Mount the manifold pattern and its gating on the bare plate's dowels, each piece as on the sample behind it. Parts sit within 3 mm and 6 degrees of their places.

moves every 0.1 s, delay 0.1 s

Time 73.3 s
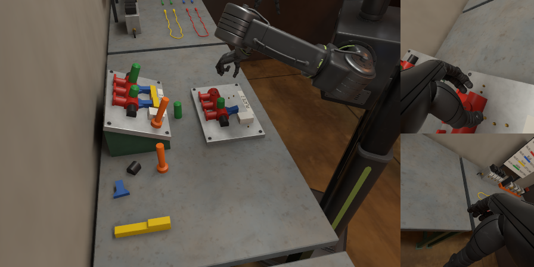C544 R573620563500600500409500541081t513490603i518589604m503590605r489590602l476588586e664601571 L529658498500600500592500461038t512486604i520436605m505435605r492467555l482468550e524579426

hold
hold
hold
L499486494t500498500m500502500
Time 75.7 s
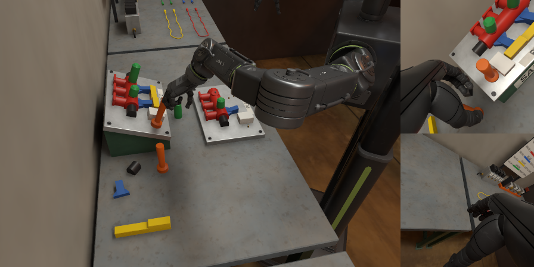C544 R573620563500600500409500541081t513490603i518589604m503590605r489590602l476588586e664601571 L483640420501600501600499503035t513485604i520437605m505437605r492466556l482467550e539582353

L452519448499489500500e501522493
L451522450499490501500e497522498
L451524452499490501500e493516504
L451527455499491501500
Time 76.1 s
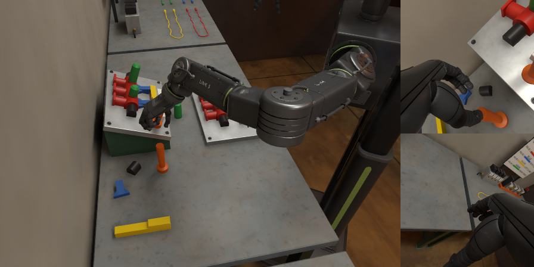C544 R573620563500600500409500541081t513490603i518589604m503590605r489590602l476588586e664601571 L467646404501600501599499514035t513485604i520437605m505437605r492466556l482467550e540590350

L452530457500491501500
L452534460500491501500
L454538462499492501500
L458543467499493502500
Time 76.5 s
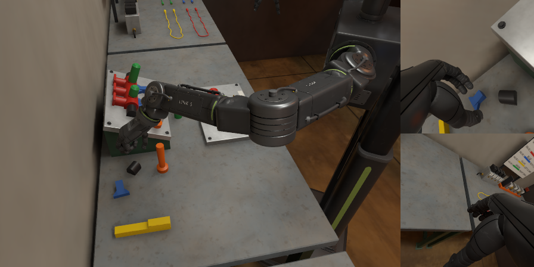C544 R573620563500600500409500541081t513490603i518589604m503590605r489590602l476588586e664601571 L451656391501600501597498524035t513485604i520437605m505437605r492466556l482467550e536594353

L463546472499494502500
L473544480499495502500
L483539487
L492526494
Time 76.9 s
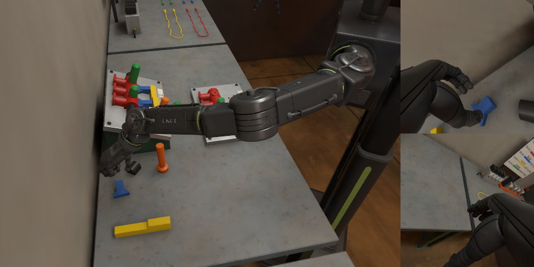C544 R573620563500600500409500541081t513490603i518589604m503590605r489590602l476588586e664601571 L439670382501600500595499530035t513485604i520437605m505437605r492466556l482467550e529599362

L498514497500499501500
L500505499
hold
hold
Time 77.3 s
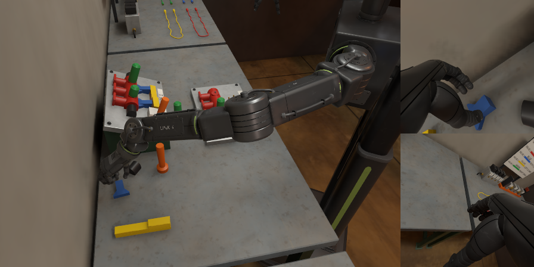C544 R573620563500600500409500541081t513490603i518589604m503590605r489590602l476588586e664601571 L438675381500600500595500531035t513485604i520437605m505437605r492466556l482467550e527603365

hold
hold
hold
L502499501
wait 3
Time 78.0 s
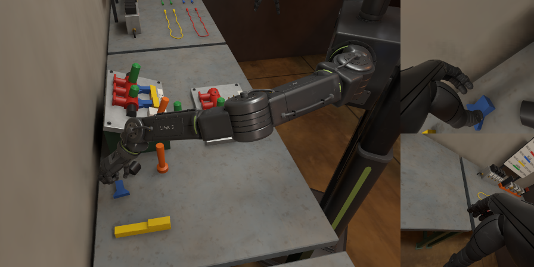C544 R573620563500600500409500541081t513490603i518589604m503590605r489590602l476588586e664601571 L438675382500600500595500531035t513485604i520437605m505437605r492466556l482467550e527603365

L501505501
L502511501
L502517501500499500500
L502519500t500498500i500502500m500502500
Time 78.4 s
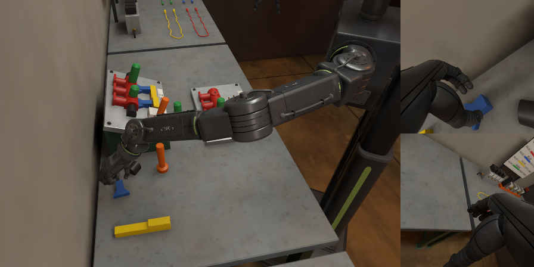C544 R573620563500600500409500541081t513490603i518589604m503590605r489590602l476588586e664601571 L438678382500600500595500531035t513485604i520437605m505437605r492466556l482467550e527604366

L501517500t500492500i500507500m500508500
L501515499t500489500i500511500m500511500
L501509500t500489500i500510500m500511500
Lt500497500i500501500m500501500r500500499l500500499
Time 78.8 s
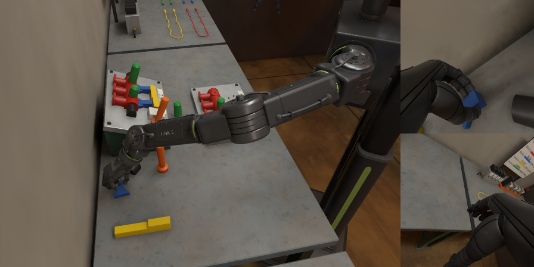C544 R573620563500600500409500541081t513490603i518589604m503590605r489590602l476588586e664601571 L438683382500600500595500532020t513477604i520445605m505445605r492466556l482467550e526607368

Lt501490497i499502499m500503498r500500497l500500498
Lt502483494i499505498m499506496
Lt502483494i499507497m499507496l501500498
Lt502483494i499510497m499510496r500500498l501500498
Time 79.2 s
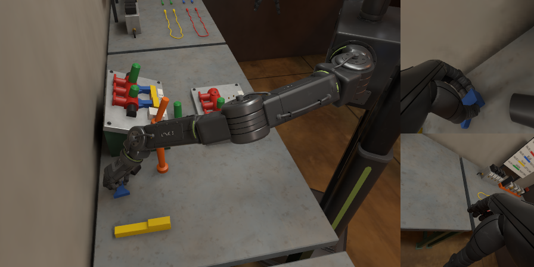C544 R573620563500600500409500541081t513490603i518589604m503590605r489590602l476588586e664601571 L438684382500600500595500532017t513475604i520445605m505445605r492466553l482467549e526607368

Lm500509497r500500498
L501500499i499509498r500500498l500500498
Lr500500498l500500498
hold
L502493500r500500498l500500498
L502480500500501500500
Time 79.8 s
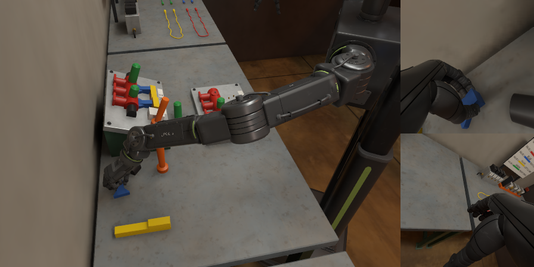C544 R573620563500600500409500541081t513490603i518589604m503590605r489590602l476588586e664601571 L438684382500600500595500532017t513475604i520445605m505446604r492466550l482467545e526607368

L506464503500503500500
L514450507500505500500r499499498l500499499
L524443514500509500500
L534442520500512500500e525475466
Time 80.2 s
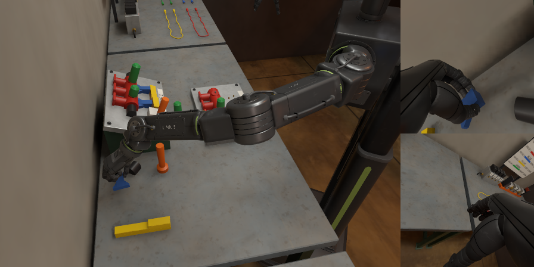C544 R573620563500600500409500541081t513490603i518589604m503590605r489590602l476588586e664601571 L440673383500600500596500529017t513475604i520445605m505445605r492466548l482466544e528603364

L541446526500516500500
L547452531500518500500
L550458535501520499500
L553462538501522499500
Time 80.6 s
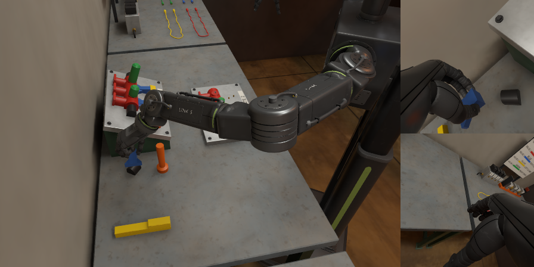C544 R573620563500600500409500541081t513490603i518589604m503590605r489590602l476588586e664601571 L453656392499600500599501512017t513475604i520445605m505445605r491465547l482466543e536596352

L554467540500523499500
L554471543500524499500
L554475545500524499500
L554478548500524499500
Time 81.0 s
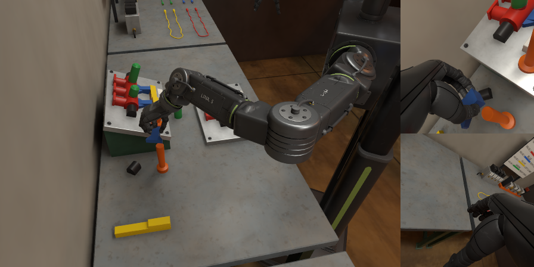C544 R573620563500600500409500541081t513490603i518589604m503590605r489590602l476588586e664601571 L470646405499600500599501487017t513475604i520445605m505445605r491465547l482466543e543596345

L554482550500525499500e501494500
L553485551500525499500e497492503
L551489553501526499500e492488509
L550492554501526499500e488489512
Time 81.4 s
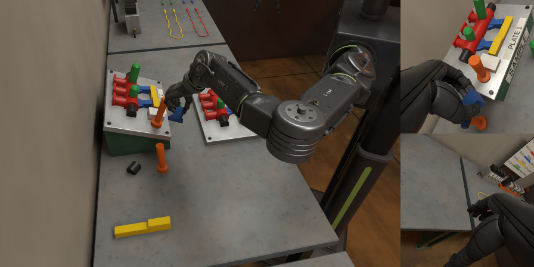C544 R573620563500600500409500541081t513490603i518589604m503590605r489590602l476588586e664600571 L487640421499600499592501461017t513475604i520445605m505445605r491465547l482466543e545595344

L549495556501526499500e483487518
L548498558500526499500
L546502559500526499500
L544505560501526499500
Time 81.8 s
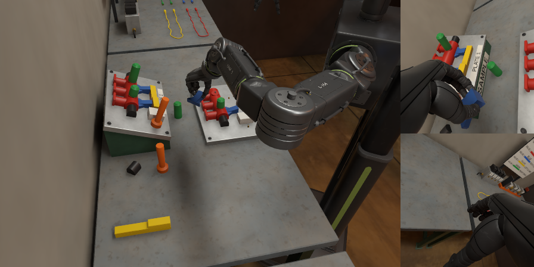C544 R573620563500600500409500541081t513490603i518589604m503590605r489590602l476588586e664600571 L502638439499600499578500437017t513475604i520445605m505445605r491465547l482466543e540591349

L542509561501525499500e471486541
L541513562501525499500
L538517562501525499500
L536521562501524499500
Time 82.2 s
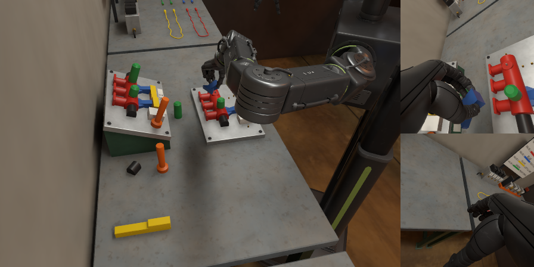C544 R573620563500600500409500541081t513490603i518589604m503590605r489590602l476588586e664601571 L515642458500600499557500418017t513475604i520445605m505445605r491465547l482466543e531586362

L533526560501523500500
L531532559501522500500e476509561
L528539555501521500500e480517560
L525546551501519500500e484523558
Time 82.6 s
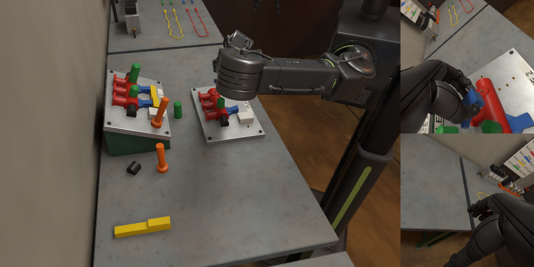C544 R573620563500600500409500541081t513490603i518589604m503590605r489590602l476588586e664601571 L525650478500600499535499406017t513475604i520445605m505445605r491465547l482466543e522587381

L520552541501515500500e489529551
L515554529501511500500
L510549517502507500500t500483495i499510497r500499499l500499499
L506538508
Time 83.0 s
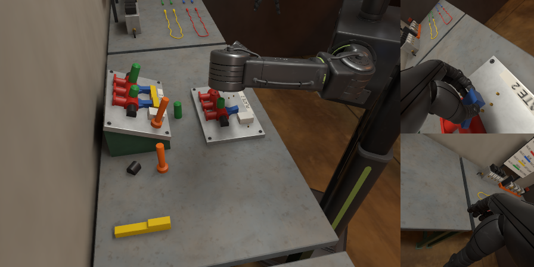C544 R573620564500600500409500541081t513490603i518589604m503590605r489590602l476588586e664601571 L531666491500600499519499402017t513475604i520445605m505445605r491465547l482466543e518595398

L503525503
hold
L501505499500500500500t503482494i498508497r500499500
hold
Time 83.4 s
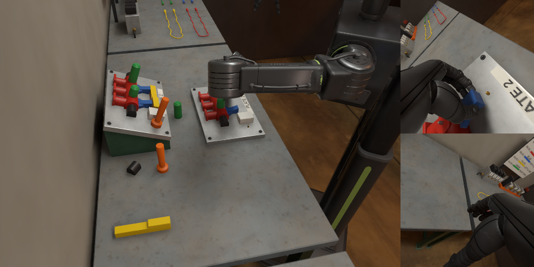C544 R573620563500600500409500541081t513490603i518589604m503590605r489590602l476588586e664601571 L532675492500600500517500401017t511476604i520446605m505445605r491464547l482465542e517602402

hold
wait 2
L500499499
L499500499500499500500
L497500499500497500500
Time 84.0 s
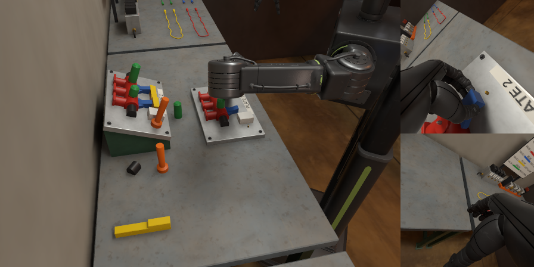C544 R573620563500600500409500541081t513490603i518589604m503590605r489590602l476588586e664601571 L532675492500600500517500401017t512475604i519446605m505446605r492464547l482465542e517602402

L497501498
L498503498
L499505498
L500506499
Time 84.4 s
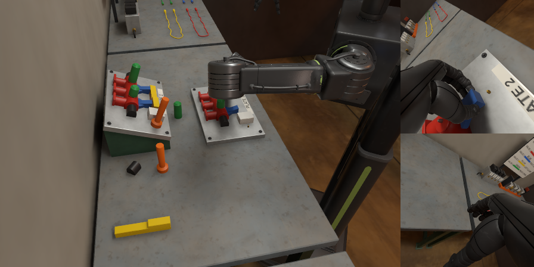C544 R573620563500600500409500541081t513490603i518589604m503590605r489590602l476588586e664601571 L531675492500600500519500402017t512475604i519446605m505446605r492464547l482465542e517603402

L500506499
L500506499
L501506499
L501506499
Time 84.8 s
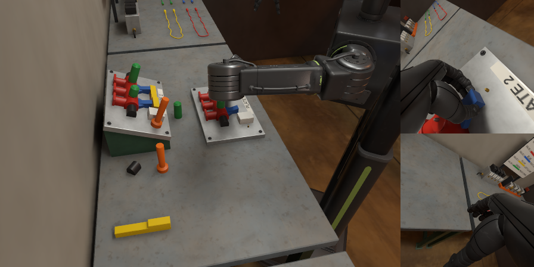C544 R573620563500600500409500541081t513490603i518589604m503590605r489590602l476588586e664601571 L531677492500600500520500402017t512475604i519446605m505446605r492464547l482465542e517605402

L501505499
hold
hold
hold
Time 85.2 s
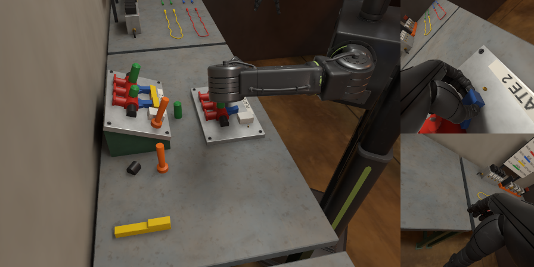C544 R573620563500600500409500541081t513490603i518589604m503590605r489590602l476588586e664601571 L531679492500600500520500402017t512475604i519446605m505446605r492464547l482465542e517606402

L500503499t501491498i500504499m500504499
Lt500499500i500500501m500500501
L500503498500499500500t500501500i500499500m500499500
L500502498t500501500i500498500m500498500
L501500498t500502499i500498499m500498499
L501497499t500502500i500497500m500497500
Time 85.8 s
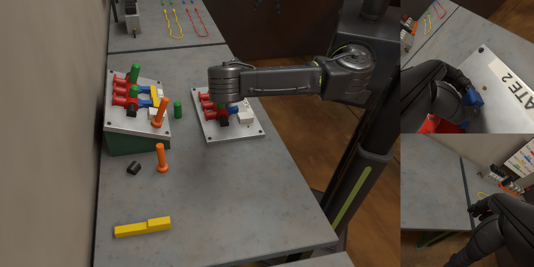C544 R573620563500600500409500541081t513490603i518589604m503590605r489590602l476588586e664601571 L531680492500600500520500402021t512478604i520444605m505444605r492464547l482465542e517606402

L501489499t500503500i500497500m500497500
L500480497t500504500m500497500r500501503l500501503
Re499499500 L499469490t500506500i500495500m500495500l500501502e500476489
L497461481r500502506l501502505e501469477
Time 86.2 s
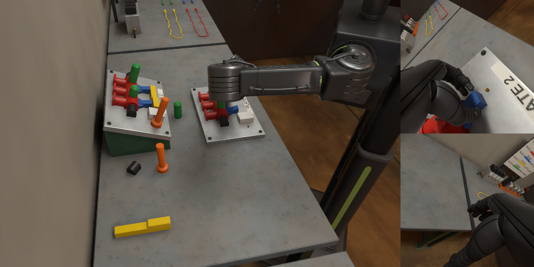C544 R573620563500600500409500541081t513490603i518589604m503590605r489590602l476588586e664601571 L531676492500600500521500402028t512481604i520441605m505440605r492464548l482465544e517605401

L494458465r500500503l500501502e505466462
L491459451r500499503e510467446
L487464441500501500500t501500500r500500502l500500501e517473436
L484469436r500500502e523479431
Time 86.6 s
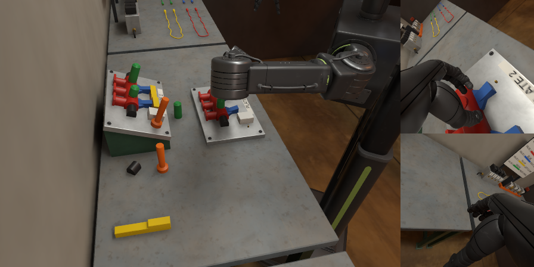C544 R573620563500600499409500541081t513490603i518589604m503590605r489590602l476588586e664600571 L528663481500600500521500402036t512485604i520437605m505437605r492465553l481467547e518595391

L480475433e529487429
L477479432r500501501l500500501e534493430
L473483433r500501501l500500501
L470486434l500500501
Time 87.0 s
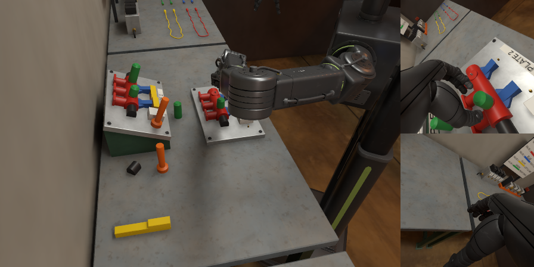C544 R573620563500600500409500541081t513490603i518589604m503590605r489590602l476588586e664601571 L521655460500600500520501402035t513485604i520437605m505437605r492465555l482467548e527590368

L466489435l501500501
L463490436
L460491437l501500501
L457493439
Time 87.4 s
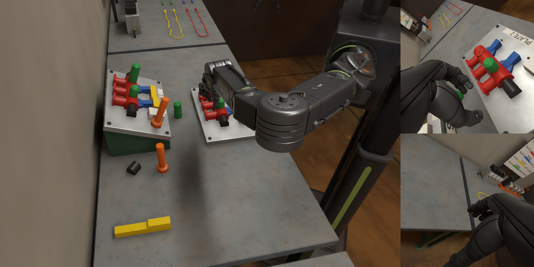C544 R573620563500600500409500541081t513490603i518589604m503590605r489590602l476588586e664601571 L510651439500600500520501402035t513485604i520437605m505437605r492466555l482467549e539594350

L454494441
L451496443
L448498446500501500500e501499500
L446500448
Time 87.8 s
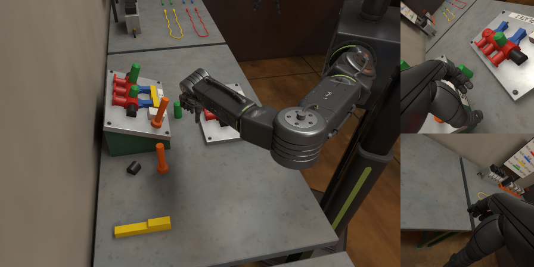C544 R573620563500600500409500541081t513490603i518589604m503590605r489590602l476588586e664601571 L495649421501600500520500402035t513485604i520437605m505437605r492466555l482467550e546598343

L444502452
L446505456499500501500
L454510465
L464513474
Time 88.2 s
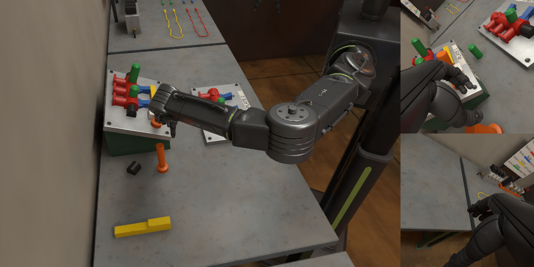C544 R573620563500600500409500541081t513490603i518589604m503590605r489590602l476588586e664601571 L477650406501600501519501402035t513485604i520437605m505437605r492466555l482467550e543597346

L478511484
hold
hold
hold
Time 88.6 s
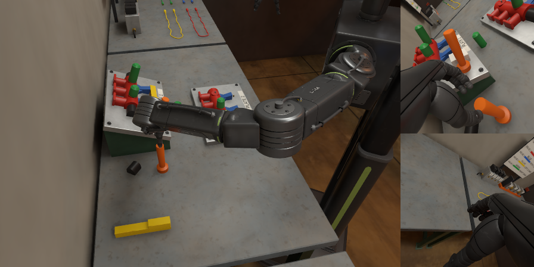C544 R573620563500600500409500541081t513490603i518589604m503590605r489590602l476588586e664601571 L470654401501600501519500402035t513485604i520437605m505437605r492466555l482467550e539597350

hold
hold
L501506499
L501512499
L501518499
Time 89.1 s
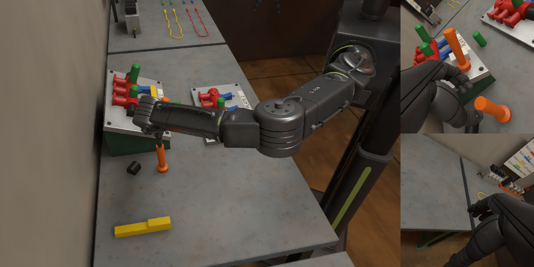C544 R573620563500600500409500541081t513490603i518589604m503590605r489590602l476588586e664601571 L469654401500600500519500402035t513485604i520437605m505437605r492466555l482467550e539597350

L501521500
L501522500
L501521500t500497500i500502500m500502500
L501518500t500492500i500507500m500508500
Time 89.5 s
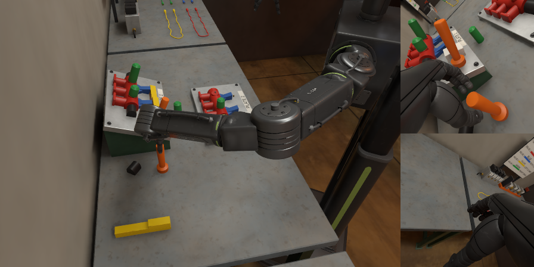C544 R573620563500600500409500541081t513490603i518589604m503590605r489590602l476588586e664601571 L469661401500600500519500402035t513485604i520437605m505437605r492466555l482467550e538599351

L501514500t500489500i500511500m500511500e497502504
L502509500t500492500i500508500m500508500e497499504
Lt500496499i500501500m500501500
Lt501490497i499502499m500503498r500500498l500500498
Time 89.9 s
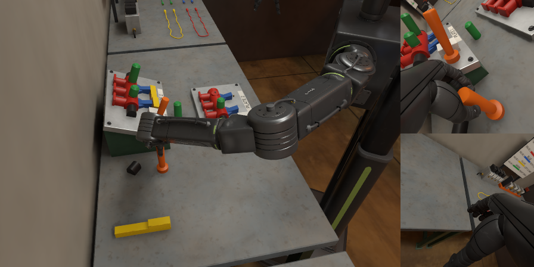C544 R573620563500600500409500541081t513490603i518589604m503590605r489590602l476588586e664600571 L469666401500600500519500402019t513477605i520445605m506445605r492466555l482467550e537600351

Lt502483495i499506498m499506497
Lt502485495r500500497
Lt501485495i499508498m500508497l500500498
Lr500500498
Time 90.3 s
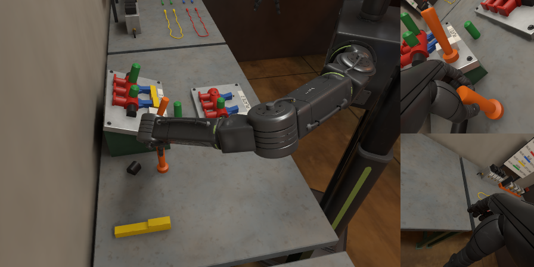C544 R573620563500600500409500541081t513490603i518589604m503590605r489590602l476588586e664601571 L470666401500600500519500402017t513474604i520445605m505445604r492466553l482467548e537600352

Lr500500498l501500498
Lr500500498l501499498
hold
L503494501500501500500r500500498l500500498
L506483503500502500500
L517475509500506500500
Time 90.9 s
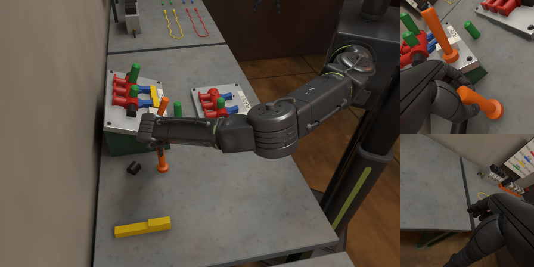C544 R573620563500600500409500541081t513490603i518589604m503590605r489590602l476588586e664601571 L470666401500600500519500402017t513474604i520445605m506445604r492466550l483466544e537600352

L532471518500512500500r500499499l500499499
L545473527500518500500
L554477532500521500500
L558480535500523500500
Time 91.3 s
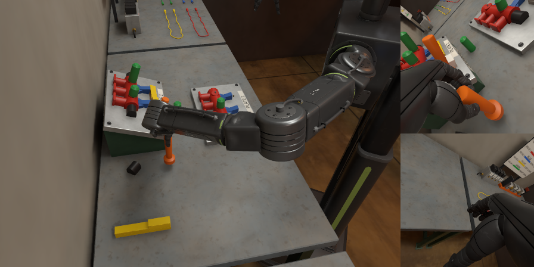C544 R573620563500600500409500541081t513490603i518589604m503590605r489590602l476588586e664601571 L478658405500600500508500400017t513474604i520445605m506445604r492465548l482466543e540598348

L560483536501524499500i499508497r499499499l500499500
L561486536501524499500
L561488536501525499500e500494501
L562490536500525499500
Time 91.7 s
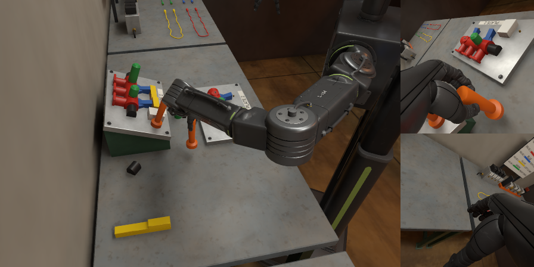C544 R573620563500600500409500541081t513490603i518589604m503590605r489590602l476588586e664600571 L496653417499600500483500402017t513475604i520445605m506445604r491465547l482465543e543598345

L562491537500525499500
L563493537500524499500
L563494537501524499500
L563496536501524499500
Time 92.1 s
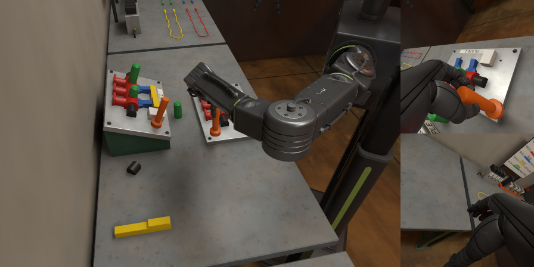C544 R573620563500600500409500541081t513490603i518589604m503590605r489590602l476588586e664601571 L515650429499600499457499410017t513475604i520445604m506445604r491464547l482465543e542596347

L562499536501525499500e477488527
L559504534500524499500
L553510531500521499500
L541517523501516499500
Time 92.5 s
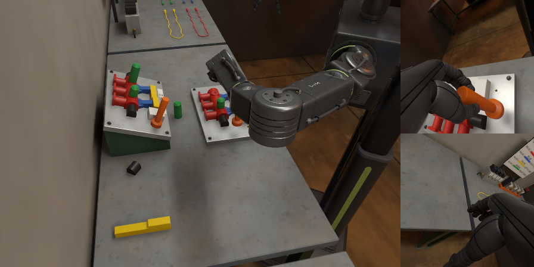C544 R573620563500600500409500541081t513490603i518589604m503590605r489590602l476588586e664600571 L535649440499600500434499425017t513475604i520445604m506445604r491464547l482465543e535592354

L525523514
L513522506
L505515501
hold
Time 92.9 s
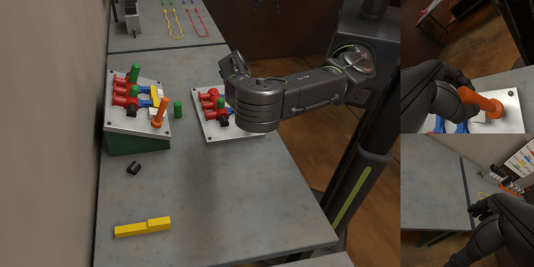C544 R573620563500600500409500541081t513490603i518589604m503590605r489590602l476588586e664601571 L545656446500600500425500434017t513475604i520445604m506445604r491464547l482465543e530593362

hold
hold
hold
hold
L500500501
